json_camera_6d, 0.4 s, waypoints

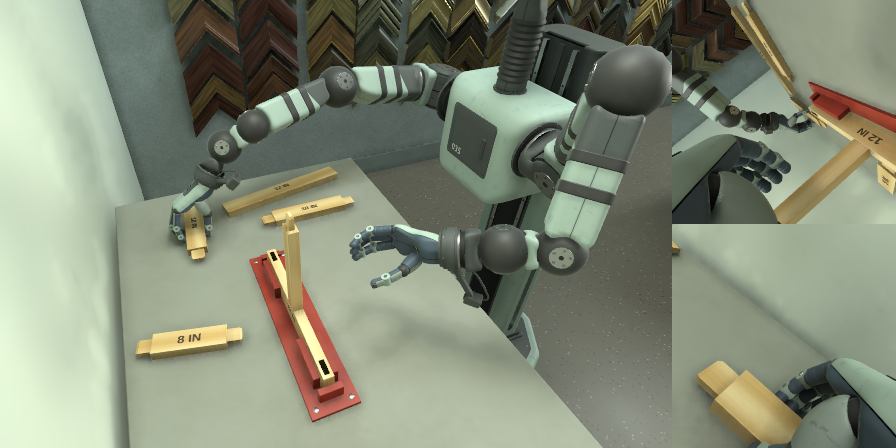R -304 23 952, 8 90 42, -94 21 -28, 35, tips 13 15 104, 18 63 105, 3 63 105, -10 62 102. L 49 68 687, -89 44 -13, 38 56 -74, 57, tips 12 -4 104, 17 -74 105, 4 -74 105, -10 -74 102. Base. Camera 637, 1 -78 -63
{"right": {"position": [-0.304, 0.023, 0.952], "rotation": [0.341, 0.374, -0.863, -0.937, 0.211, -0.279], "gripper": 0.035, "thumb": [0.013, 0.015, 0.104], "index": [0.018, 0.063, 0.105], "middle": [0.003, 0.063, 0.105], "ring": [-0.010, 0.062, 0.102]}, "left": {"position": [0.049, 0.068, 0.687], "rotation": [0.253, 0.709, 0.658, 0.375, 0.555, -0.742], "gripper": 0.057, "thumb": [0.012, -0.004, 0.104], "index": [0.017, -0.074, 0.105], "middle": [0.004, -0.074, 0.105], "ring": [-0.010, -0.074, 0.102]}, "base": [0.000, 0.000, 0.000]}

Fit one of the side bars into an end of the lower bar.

{"right": {"position": [-0.304, 0.012, 0.944], "rotation": [0.340, 0.373, -0.863, -0.937, 0.211, -0.278], "gripper": 0.020, "thumb": [0.015, 0.041, 0.098], "index": [0.017, 0.048, 0.102], "middle": [0.003, 0.054, 0.103], "ring": [-0.010, 0.059, 0.101]}, "left": {"position": [0.049, 0.068, 0.686], "rotation": [0.254, 0.709, 0.658, 0.375, 0.554, -0.743], "gripper": 0.057, "thumb": [0.013, -0.004, 0.104], "index": [0.017, -0.074, 0.105], "middle": [0.004, -0.074, 0.105], "ring": [-0.010, -0.074, 0.102]}, "base": [0.000, 0.000, 0.000]}
